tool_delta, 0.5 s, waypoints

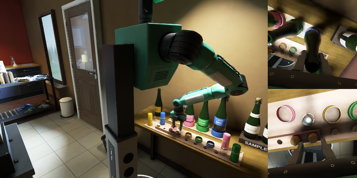R 315 624 996, 0 100 1, 74 1 -67, 45. L 639 404 1003, -1 100 0, 87 1 -50, 31. Base. Camera 700, -1 30 96, 100 2 0

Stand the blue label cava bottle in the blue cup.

R499499500 L499500548500500499469 B500500500
